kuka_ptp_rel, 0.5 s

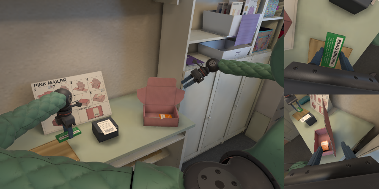R joints 89 61 -93 98 121 -44 -42, 855 -278 229, 30 71 -64, 91 -42 -4, 60. L joints 93 61 -104 96 90 -78 -39, 798 454 103, 0 0 -100, -96 -28 0, 50. Torso joints 647. Base. Camera -66 473 782, 78 -39 -49, -42 -91 4

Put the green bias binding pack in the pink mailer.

L: PTP_REL {A1 0.94, A2 -5.45, A3 0.82, A4 6.40, A5 -0.32, A6 -1.49, A7 23.12}
L: GRIP(49.1)
